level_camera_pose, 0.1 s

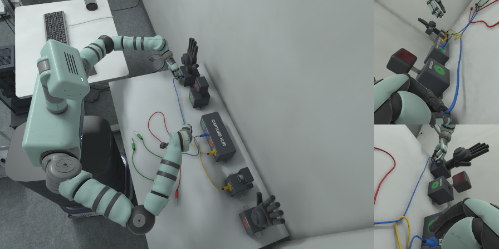R 80 940 476, 25 97 3, 14 -7 99, 23, tips 13 22 104, 18 57 106, 3 57 106. L 27 1030 898, 33 93 -19, -56 35 75, 2, tips 15 -33 105, 18 -43 105, 3 -52 105. Base. Camera 1872, 7 86 50, 100 -8 0
R520735369525597503514493599023t500500500i500500500m500500500 L507758474533593481444535575002t500500500i500500500m500500500 B500500500

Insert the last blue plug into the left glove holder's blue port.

R520735369525597503515493599023 L507757475533593481444535575000t502471483i498516491m500509496
